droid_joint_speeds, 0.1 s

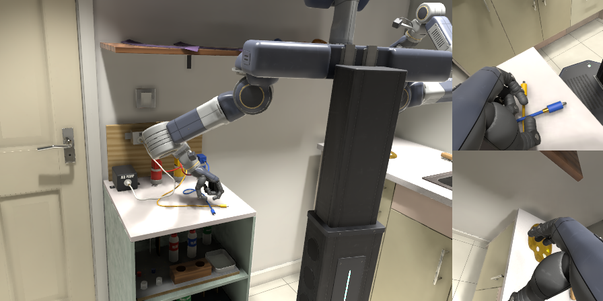R joints 93 101 -42 90 100 -100 7, 372 -438 538, 0 0 -100, 100 0 0, 96, tips 15 -12 123, 21 106 124, 4 106 125, -13 107 122, -28 104 102. L joints 66 58 -104 69 102 -78 -76, 358 260 33, -36 1 -93, -10 99 5, 9, tips 17 -30 107, 18 -64 108, 6 -43 74, -10 -40 66, -21 -39 60. Torso joints 709. Base. Camera -857 519 640, 92 -24 -31, -23 -97 6

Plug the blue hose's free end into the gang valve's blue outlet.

[0.00, 0.00, 0.00, 0.00, 0.00, 0.00, 0.00, 0.00, 0.000, 0.000, 0.000, 0.000, 0.000, 0.000, 0.000, 0.000, 0.000, 0.000, 0.000, 0.000, 0.000, 0.000, 0.000, 0.06, -0.04, -0.05, 0.04, -0.05, 0.03, -0.01, 0.90, 0.000, 0.000, 0.000, 0.000, 0.000, 0.000, 0.000, 0.000, 0.000, 0.000, 0.000, 0.000, 0.000, 0.000, 0.000, 0.000, 0.000, 0.000, 0.00]
